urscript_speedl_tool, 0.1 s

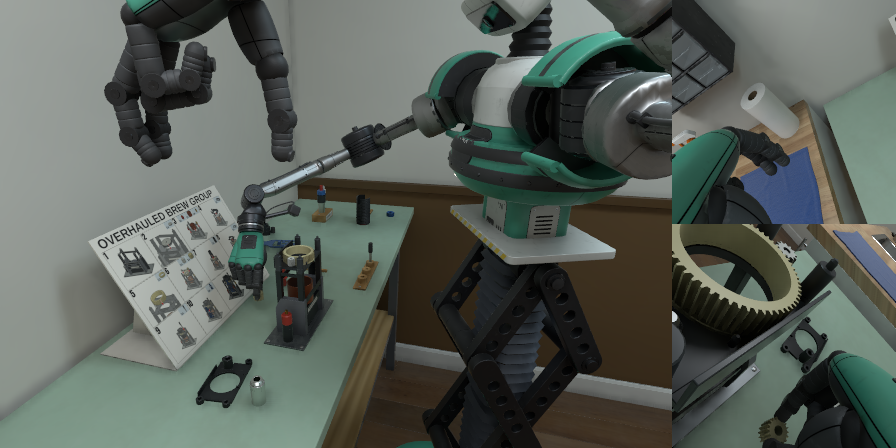R -189 473 837, 0 100 0, 1 0 -100, 6, tips 15 32 124, 16 61 125, 7 43 64, -10 41 57, -22 40 52. L -88 46 300, 0 100 1, 100 0 -9, 80, tips 15 1 124, 24 -94 126, 7 -95 126, -10 -40 66, -22 -39 59. Base. Camera 551, -1 35 94, 100 2 0

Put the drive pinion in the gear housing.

speedl(in_tool([0.033, -0.010, -0.124, -0.03, 0.00, 0.68]), a=5) # right
rq_move(255) # right
set_thumb([0.000, 0.000, 0.000]) # right
set_index([0.000, 0.000, 0.000]) # right
set_middle([0.001, 0.020, -0.005]) # right
set_ring([0.001, 0.009, -0.014]) # right
set_little([-0.003, 0.008, -0.010]) # right
speedl(in_tool([0.000, 0.000, 0.000, 0.00, 0.00, 0.00]), a=5) # left
rq_move(41) # left
set_thumb([0.000, 0.000, 0.000]) # left
set_index([0.000, 0.000, 0.000]) # left
set_middle([0.000, 0.000, 0.000]) # left
set_ring([0.000, 0.000, 0.000]) # left
set_little([0.000, 0.000, 0.000]) # left
set_base([0.000, 0.000, 0.00])
